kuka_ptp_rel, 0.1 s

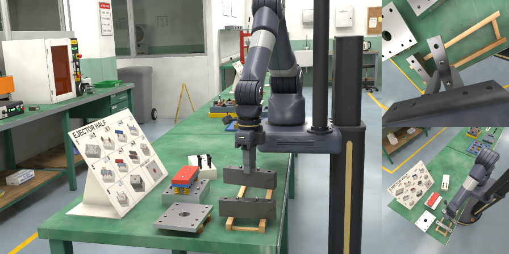R joints -79 49 83 -1 48 95, 152 479 137, 1 -1 -100, -25 -97 1, 28. Torso joints 592. Base. Camera 6 1712 531, 25 -95 -21, -97 -24 -5

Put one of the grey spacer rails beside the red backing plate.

PTP_REL {A1 1.08, A2 -0.46, A3 0.00, A4 0.02, A5 0.51, A6 1.89}
GRIP(0.6)
